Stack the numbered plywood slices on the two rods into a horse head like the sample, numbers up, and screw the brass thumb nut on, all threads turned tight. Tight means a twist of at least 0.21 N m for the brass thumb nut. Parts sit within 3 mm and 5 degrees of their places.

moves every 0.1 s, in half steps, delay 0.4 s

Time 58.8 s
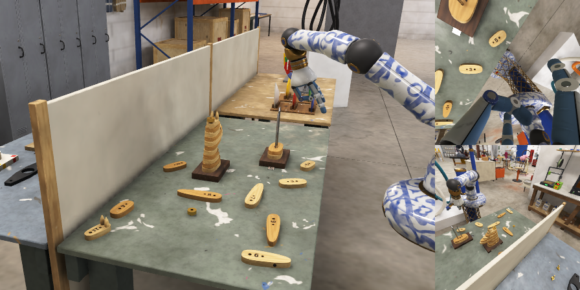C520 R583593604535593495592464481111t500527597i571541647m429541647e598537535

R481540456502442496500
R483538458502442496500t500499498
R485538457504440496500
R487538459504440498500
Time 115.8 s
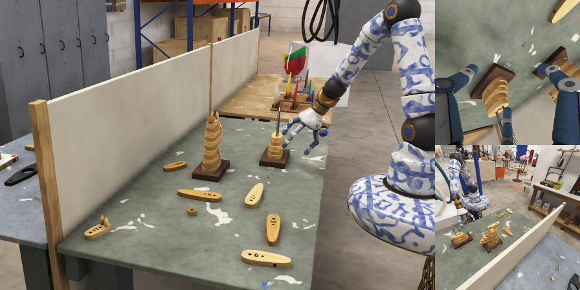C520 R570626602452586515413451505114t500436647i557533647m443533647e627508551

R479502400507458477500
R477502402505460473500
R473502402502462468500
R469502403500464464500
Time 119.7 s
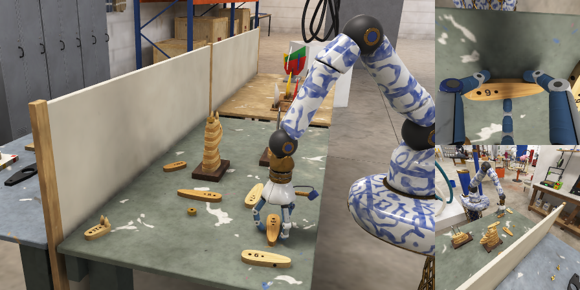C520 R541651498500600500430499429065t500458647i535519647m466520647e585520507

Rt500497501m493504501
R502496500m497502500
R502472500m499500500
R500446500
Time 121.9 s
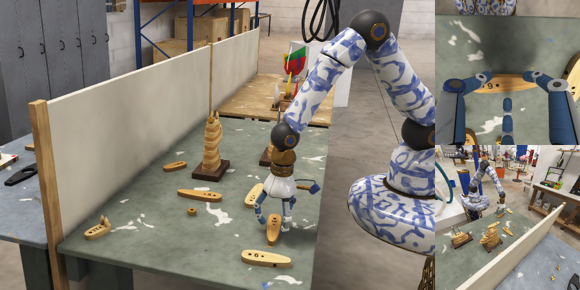C520 R541647498499600501428500430061t500461647i533519647m467519647e589517507

R500500500
hold
hold
Rt500510500i491495500m509495500
hold
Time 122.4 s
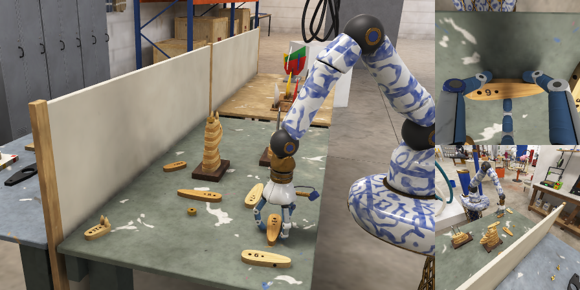C520 R541651499499600501428500431061t500461647i533519647m467519647e586520506

hold
Rt500505500i495498500m506496500
Rt500506498i494498499m509494498
Rt500507498i492498499m512492497
Rt500508497i491498498m514491495
Ri491499497
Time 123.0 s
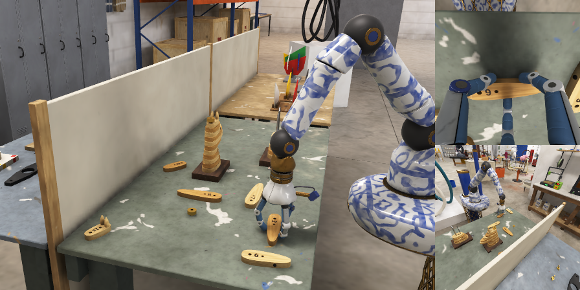C520 R541651499499600501428500431047t500469647i527515647m472517647e586520506

Ri491500497m514491495
Ri491501497
hold
hold
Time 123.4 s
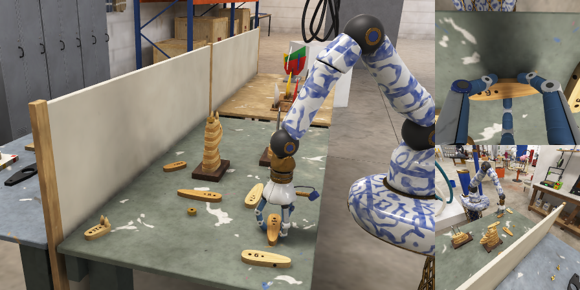C520 R541651499499600501428500431043t500472647i525513647m472516648e586520506

R502478520
R507454542
R511442565
R513442583
R512444593
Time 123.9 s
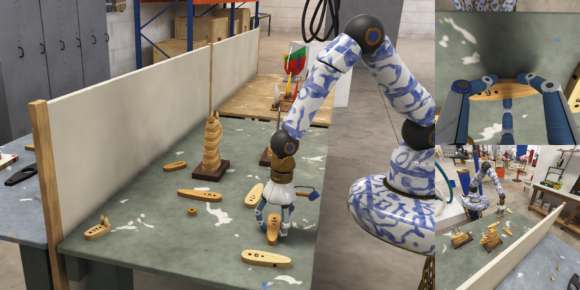C520 R541651499499600501428500431042t500473646i524513646m472516648e586520506

R513446597
R515448597
R515450597
R513452597
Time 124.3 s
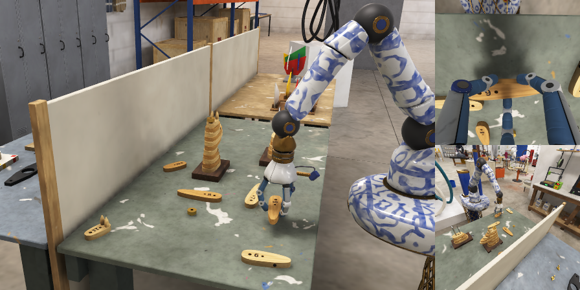C520 R543639512499600501428499431042t500473646i524513646m472516648e594513515

R513454597500500500500
R515454599
R515454599502500502500
R517458595510502515500
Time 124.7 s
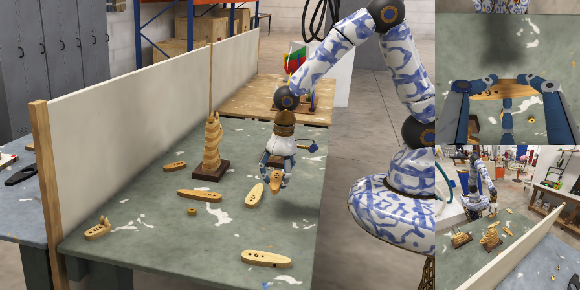C520 R547628534499600500428499431042t500473646i524513646m472516648e604508523

R518460593519502528500
R522464584529502539500
R521470578535504544500
R518468585530506533500
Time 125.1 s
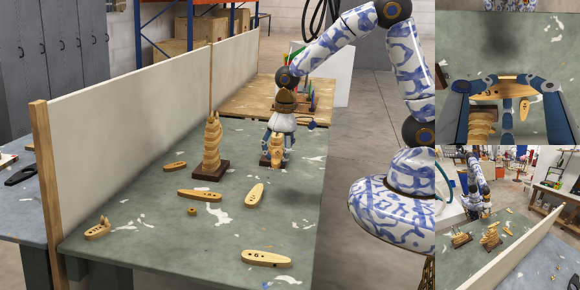C520 R550618555498600500428499431042t500473646i524513646m472516648e610506529

R514462593520506516500
R513460599512506503500
R513460599506506495500
R511458599492506483500
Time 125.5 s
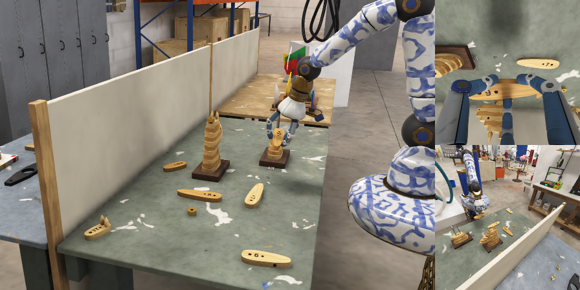C520 R553610575472594519428492431042t500473646i524513646m472516648e624501526

R507458600481506472500
R505464598468504465500
R504470592462504464500e409570605
R504484574469502473500
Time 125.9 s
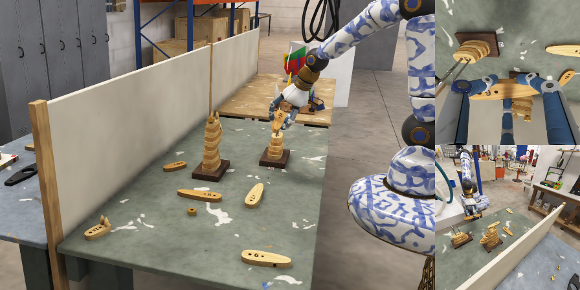C520 R557601597468590529425495434042t500473646i524513646m472516648e626502529

R504500550484500486500
R505504530493500495500
R502504516
R499502508
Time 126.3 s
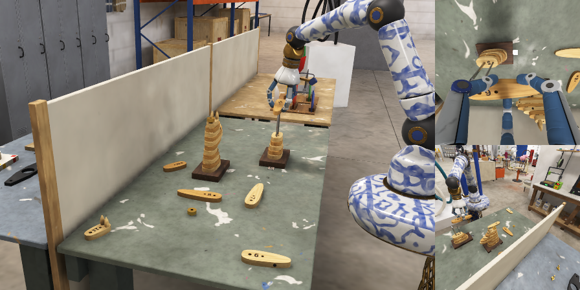C520 R559593618493599509422500437042t500473646i524513646m472516648e610512548

hold
hold
hold
hold
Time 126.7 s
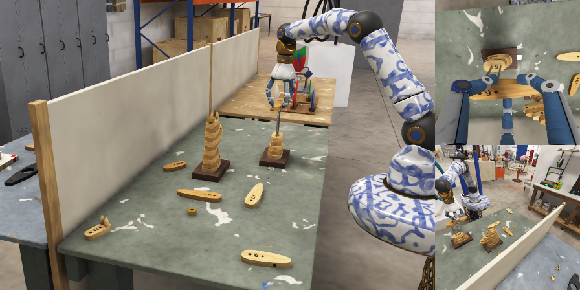C520 R560593625499600500422500437042t500473646i524513646m472516648e604519557

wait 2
R500502500
R500506498504502502500
R500510498506502503500
R500508498
R500510500
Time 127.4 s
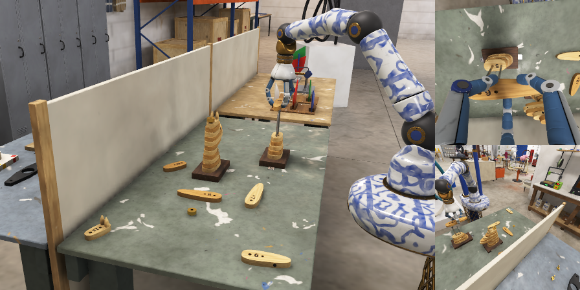C520 R560593626499600500422500437042t500473646i524513646m472516648e604520557

R500510500
R500508500
R500506500
R500508500
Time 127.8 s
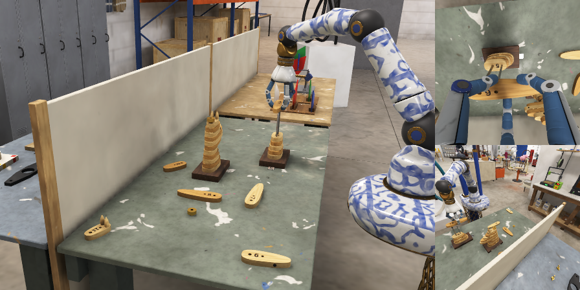C520 R560595625498600503422500438042t500473646i524513646m472516648e605518556

R500508500
R500508500
R500510500
R500510500
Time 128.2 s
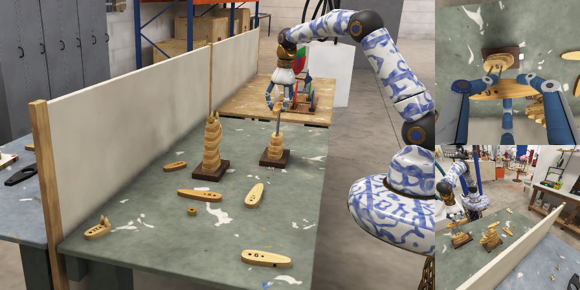C520 R560597626498600503422500438042t500473646i524513646m472516648e604519556

R500510500
R500508500
R500504500
hold
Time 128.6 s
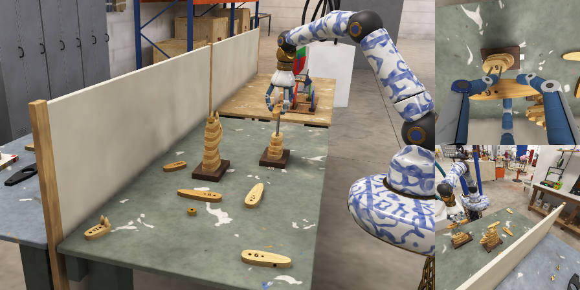C520 R560600626498600503422500438042t500473646i524513646m472516648e604519556

R500500498
hold
hold
R502500500
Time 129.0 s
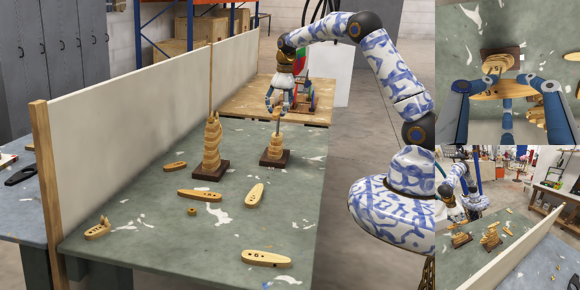C520 R560601626498600503422500438042t500473646i524513646m472516648e604519557

hold
R500500502
R500502502
R498504500
R500506498
R500508498
hold
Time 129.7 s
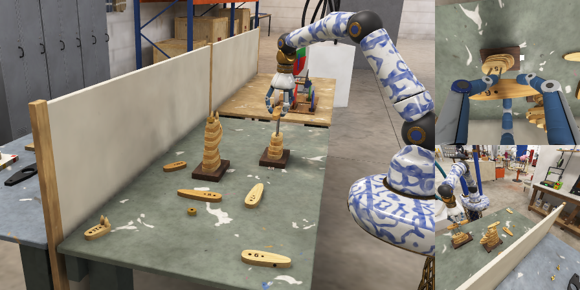C520 R560601626498600503422500438042t500473646i524513646m472516648e604519557

R500502500
hold
hold
R500526500
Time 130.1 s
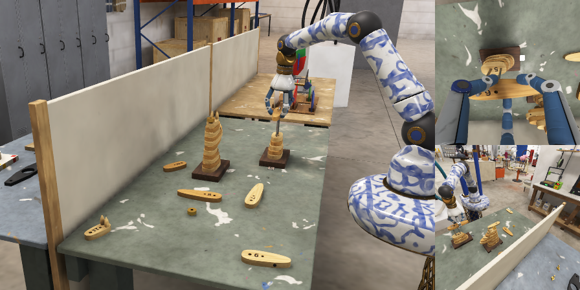C520 R560603625498600503422500438042t500473646i523513646m472516648e604520557

R500554500
R500572500
R500578500
R500568500
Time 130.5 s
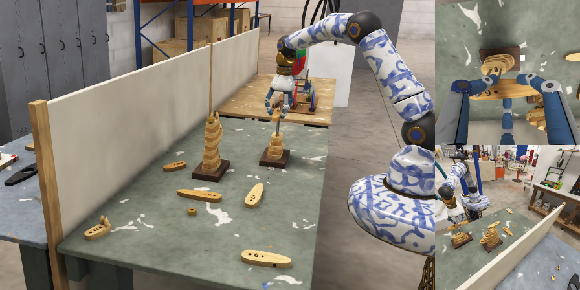C520 R560604626498600503422500438042t500473646i523513646m472516648e603520557

R502548500
R502524498
R500506500
R500500500
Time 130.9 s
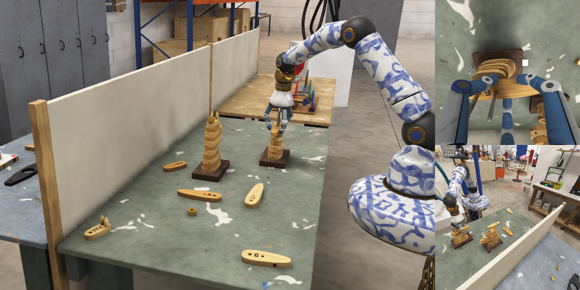C520 R560620626498600503422500438042t500473646i523513646m472516648e601523560

hold
Rt500499500i501501500m503499499
Rm501499500
Rm499500500
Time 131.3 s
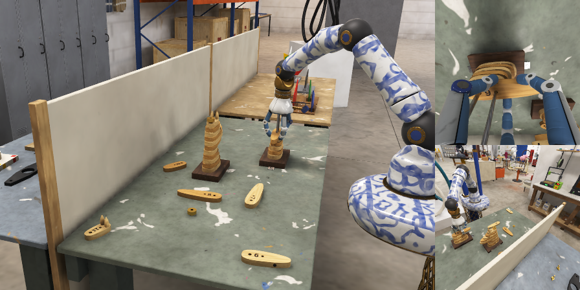C520 R560625625498600503422500438042t500473646i523513646m471516648e600525562

Rt500499500i500501500
Rt500498500i501501500m499501500
Rt500498500i502502500m499501500
Rt500494500i505504500m496502499
Rt500493500i507505500m496503499
Rt500494500m498501499
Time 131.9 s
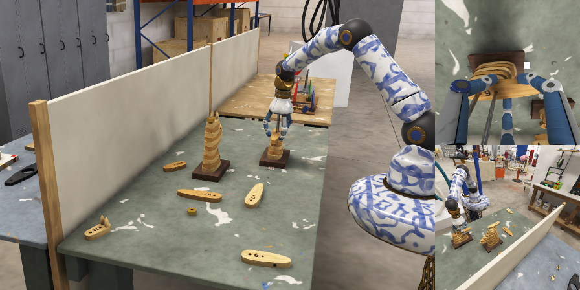C520 R560625625498600503422500438045t500472646i525513646m469517648e600525562

Rm500500499
hold
Rt500499500
Rm501500500
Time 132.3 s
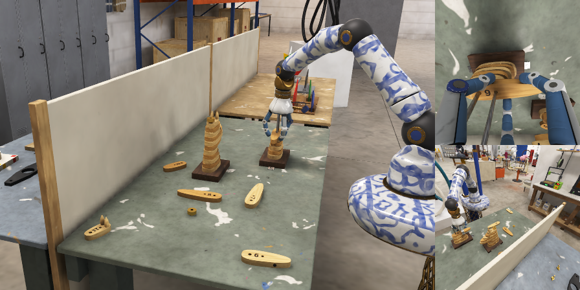C520 R560625625498600503422500438054t500466646i529517646m467519648e600525562

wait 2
R497472492504500502500t500494500i505503500m495503500
R493450477509500505500t500489500i510506500m490506500
R486456443520500518500
R476478414531500529500
R471496399534498534500
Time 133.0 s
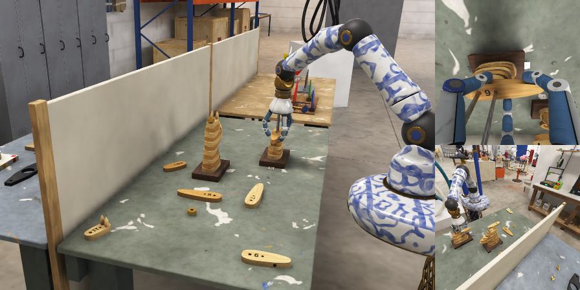C520 R560625625498600503422500438059t500462646i533519646m467519647e600525562

R468508397530498535500
R467510401515498526500
R463506402500496516500
R461504404493496509500
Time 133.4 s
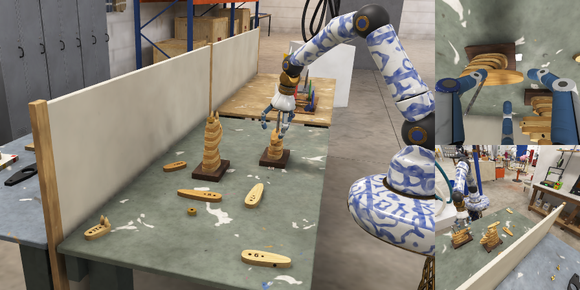C520 R556617615485597519422500438080t500452646i542524646m459524647e607513547

R459504404491496505500
R461512406488494501500
R465522405485494496500
R465530407477496478500e453514479
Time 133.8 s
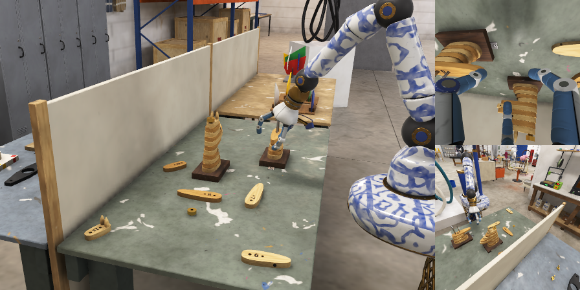C520 R548618592465589530424492436081t500452646i542524646m458525647e614506534

R466536409472498463500
R468546415473498455500
R473552423477498454500
R480548444486498469500
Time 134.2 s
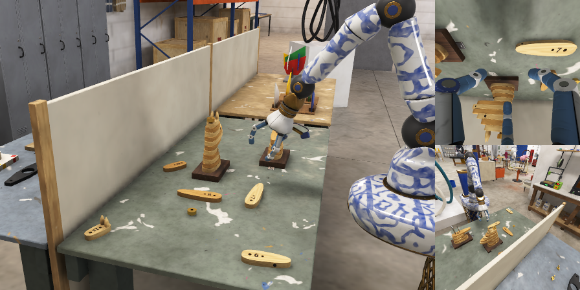C520 R540621571463591521426486434081t500452646i542524646m458525647e611506528

R488540469494498487500
R498526486
R499512494498500500500
R500504496
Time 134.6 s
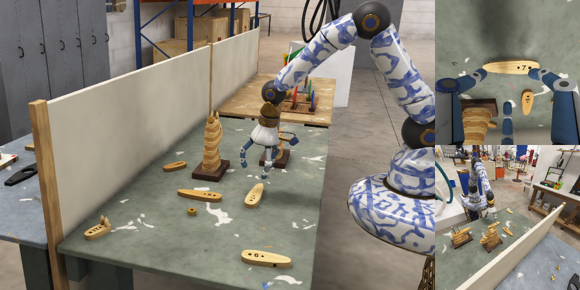C520 R534631552494600503424497435082t500452646i542524646m458525647e594514525

hold
R500500500
hold
hold
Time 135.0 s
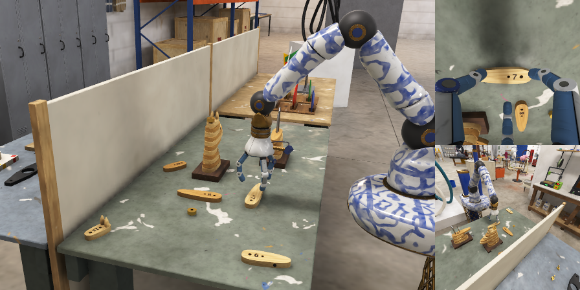C520 R532637547500600500424500435082t500452646i542524646m458525647e588519525

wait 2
R502526502t500505500i496497500m504497500
R502552502502498500500
R502556500t500505500i496498500m504497500
R502548498t500503500i496498500m504498499
R502532500t500509499i488493498m512493498
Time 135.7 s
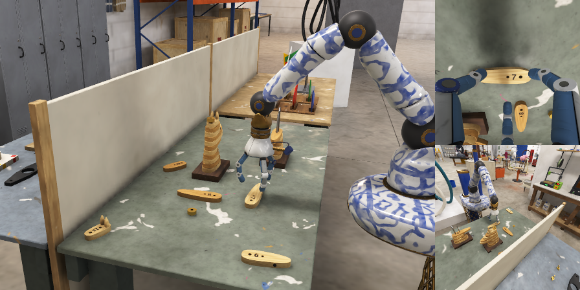C520 R532637547500600500424500435082t500452646i542524646m458525647e587519525

R500516500t500502500i497499500m503499500
R500506500t500498500i501501500m498501500
Ri505503501m495503501
hold
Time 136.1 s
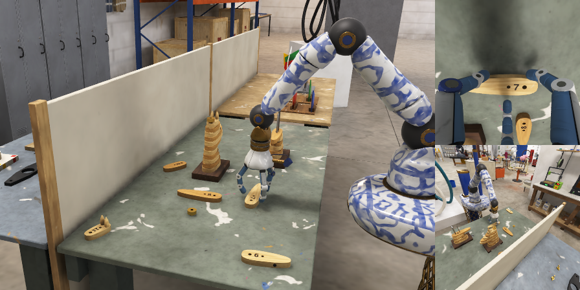C520 R533648547500600501425501434071t500457646i538522646m462522647e582524526

R500500500
hold
hold
Rt500509500i493496500m509495500
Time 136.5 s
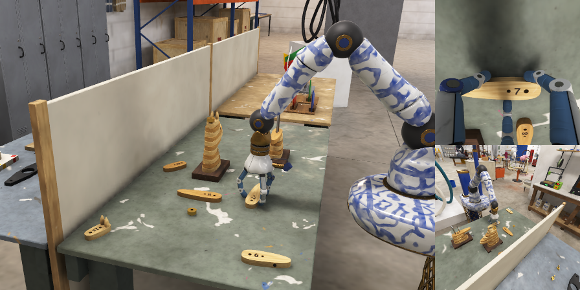C520 R533651547500600501425501434067t500458646i536521646m464521646e581525527

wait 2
Rt500503500i496498500m505497499
Rt500504501i494497500m508496499
Rt500505501i492497500m511494498
Rt500506500i490497499m513493497
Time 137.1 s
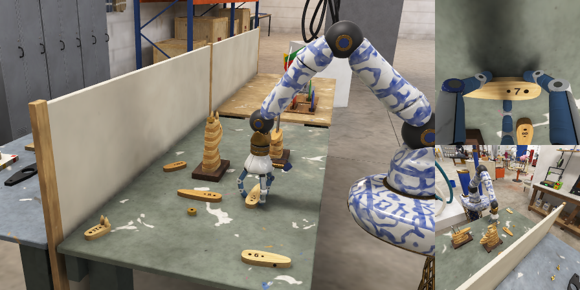C520 R533651547500600501425500434058t500463646i533519647m468518647e581525527

Ri490498498m514492496
Rt500505497i489500497m515492495
Rt500504496i490502496
hold
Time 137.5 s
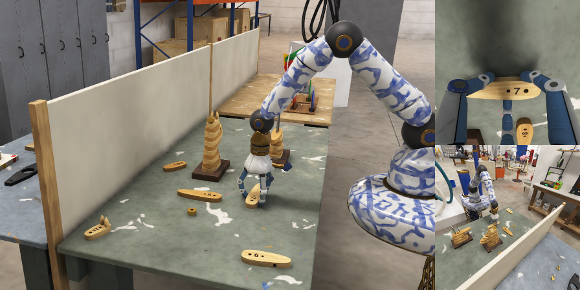C520 R533651547500600501425500434053t500467648i530516648m469518647e581525527

hold
R501474506500510502500
R504446514501522508500
R507432525504536518500
R508432535507548525500
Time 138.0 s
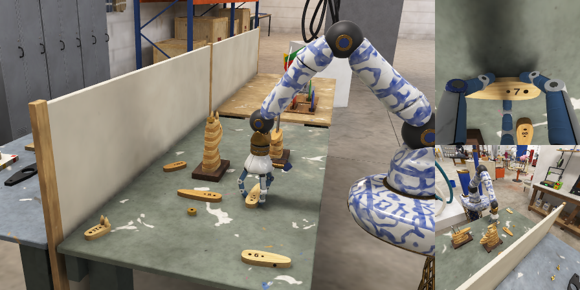C520 R533651547500600501425500434052t500467645i529516646m469517647e581525527

R510438537508552531500
R510444537506552534500
R511448541502554532500
R511452543499554530500
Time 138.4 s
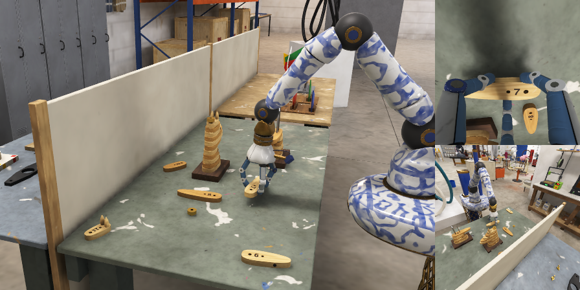C520 R533641550493600503415495447052t500467645i529516646m469517647e588519526

R509454545495556527500
R509456547491556523500
R510458551488556517500
R510460553483556514500
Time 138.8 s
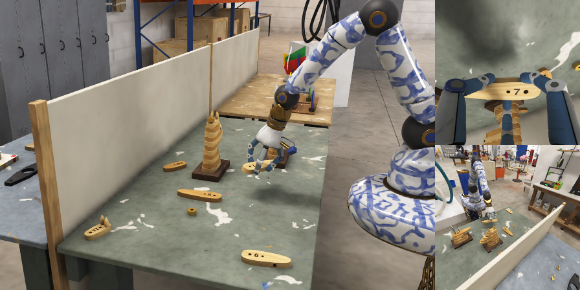C520 R535628559472595513405474484052t500467645i529516646m469517647e601509523

R510462553481558512500e503498490
R512462557481558510500
R512464557483558510500
R516468557483558512500
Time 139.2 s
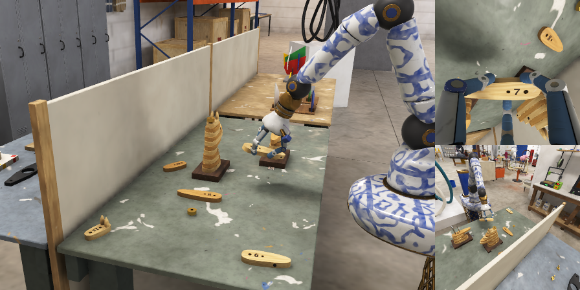C520 R537618570463590522413458526052t500467645i529516646m469517647e609506522

R519470558483558514500
R519470558483556514500
R519470560483556512500
R521470562481558512500
